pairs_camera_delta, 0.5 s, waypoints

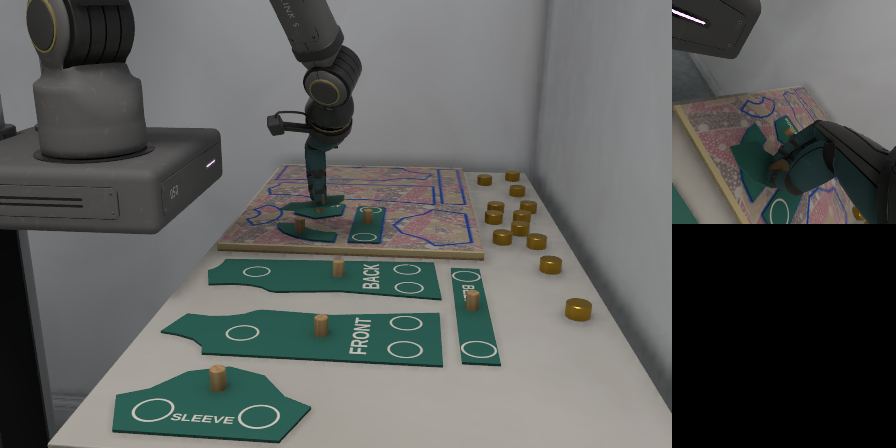R -28 -45 1053, 1 95 31, -12 -31 94, 9, tips 13 27 104, 17 48 105, 3 49 105. Base. Camera 365, 0 -95 -31

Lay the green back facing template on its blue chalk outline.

position x=-71 y=-21 z=+100 rotation rx=-0.4 ry=-36.4 rz=-11.8 grip=-9 thumb thumb_x=+1 thumb_y=+7 thumb_z=-2 index index_x=+0 index_y=-4 index_z=-2 middle middle_x=+0 middle_y=-2 middle_z=-1 | base forward=+0 left=+0 turn_left=+0.0
